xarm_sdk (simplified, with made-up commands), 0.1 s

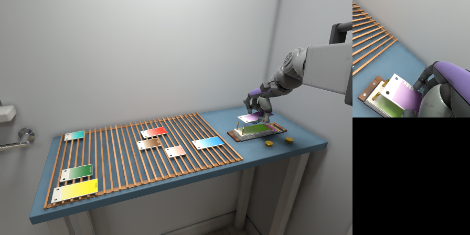R 711 -244 66, 0 1 -100, 100 0 0, 19, tips 17 21 105, 17 75 105, 6 35 82, -8 31 74, -17 31 67. Base. Camera 192 208 396, 84 -29 -45, -33 -94 -1
arm.set_servo_cartesian([710.8, -243.9, 66.1, 179.8, -0.4, 90.0])
arm.set_gripper_position(170)
arm.move_thumb(16.8, 21.2, 105.0)
arm.move_index(16.6, 75.0, 105.4)
arm.move_middle(6.4, 34.7, 82.3)
arm.move_ring(-8.1, 30.6, 74.2)
arm.move_little(-17.4, 31.3, 66.6)
base.move(0.0, 0.0, 0.0)

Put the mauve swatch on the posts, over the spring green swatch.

arm.set_servo_cartesian([710.8, -236.4, 57.3, 180.1, -2.2, 89.7])
arm.set_gripper_position(153)
arm.move_thumb(16.7, 22.3, 104.9)
arm.move_index(16.6, 73.6, 104.6)
arm.move_middle(6.3, 34.7, 82.2)
arm.move_ring(-8.3, 30.5, 74.2)
arm.move_little(-16.9, 31.4, 67.2)
base.move(0.2, 0.0, 0.0)
